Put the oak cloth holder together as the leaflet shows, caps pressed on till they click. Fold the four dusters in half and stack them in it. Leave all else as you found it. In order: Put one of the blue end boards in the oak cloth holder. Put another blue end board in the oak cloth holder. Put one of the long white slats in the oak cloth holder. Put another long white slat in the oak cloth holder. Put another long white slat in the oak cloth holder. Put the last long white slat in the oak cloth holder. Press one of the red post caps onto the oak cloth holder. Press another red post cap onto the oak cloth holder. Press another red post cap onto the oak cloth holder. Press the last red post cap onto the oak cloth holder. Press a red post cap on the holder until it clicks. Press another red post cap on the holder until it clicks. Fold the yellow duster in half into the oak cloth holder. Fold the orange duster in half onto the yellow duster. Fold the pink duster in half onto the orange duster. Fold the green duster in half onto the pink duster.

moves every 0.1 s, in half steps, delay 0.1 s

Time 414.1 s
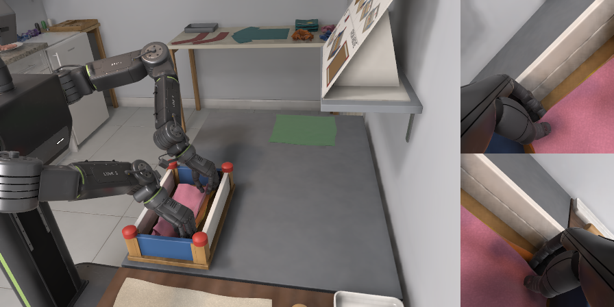C532 R459667427500600499596500473007t513529604i518550605m504549605r489548602l477548592e398586379 L471666471500600500403500524005t513471604i517455605m503452605r490452602l477451592e435585542

Rt500504500i500495500m500495500r500494500l500494500 Lt500496500i500505499m500505500r500505500l500506499
Rt500505500i500495500m500495500r500494500l501494499 Lt500495500i500505499m500505500r500506500l500506499
Rt500505500i500495500m500495500r500495500 Lt500494500m500506500r500506500
Rt500506500i500494499m500494499 L497500500t500493500m500506500
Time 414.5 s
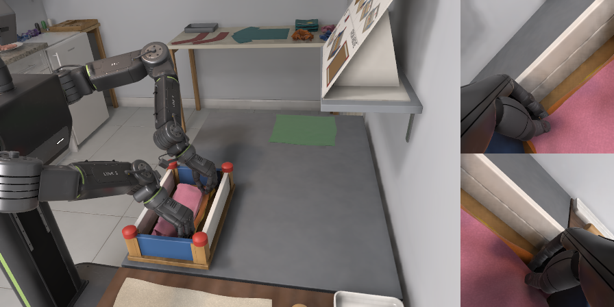C532 R459667427500600499596500473000t513532605i518546606m504544606r489541603l477541592e398586379 L471666471500600500403500524000t513469605i518458606m503457606r490458603l476458591e435585542

Rt500508499i500493498m500494499 Li499502499m500502499
Rt500510497m500496498 Lt501483494i499509497m501505497
Rt502522491i499488495m501492495 Lt503472487i498515493m501508495
Rt503533484i498483492m501489493 Lt504466482i497520491m501511494
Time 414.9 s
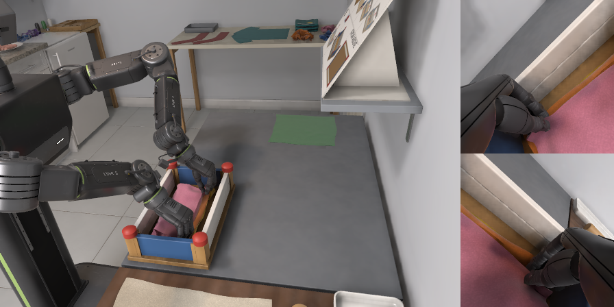C532 R459667427500600499596500473000t513532606i518544606m503543607r489538603l477540591e398586379 L471666471500600500403500524000t513468606i518457606m504458606r490462603l476460591e435586542

Rt504535482i497482491m501488493
Lm501511494
R500498500 L497498500
hold
